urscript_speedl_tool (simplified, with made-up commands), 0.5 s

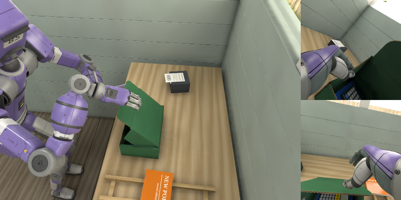R -89 680 616, 37 86 34, 90 -24 -37, 56, tips 15 11 124, 21 83 125, 4 82 125, -12 82 122. L -80 841 786, 80 23 -55, -56 0 -83, 0, tips 13 -40 124, 18 -55 126, 4 -55 125, -12 -50 121. Base. Camera 984, -1 74 68, 100 1 0

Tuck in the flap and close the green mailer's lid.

right: speedl(in_tool([-0.015, -0.039, 0.058, 0.05, -0.12, -0.10]), a=5)
right: rq_move(106)
right: set_thumb([0.000, 0.000, 0.000])
right: set_index([0.000, 0.000, 0.000])
right: set_middle([0.000, 0.000, 0.000])
right: set_ring([0.000, 0.000, 0.000])
left: speedl(in_tool([0.000, 0.000, 0.000, 0.00, 0.00, 0.00]), a=5)
left: rq_move(255)
left: set_thumb([0.001, 0.000, 0.000])
left: set_index([0.000, -0.010, 0.007])
left: set_middle([0.000, -0.004, 0.004])
left: set_ring([0.000, 0.000, 0.000])
set_base([0.000, 0.000, 0.000])
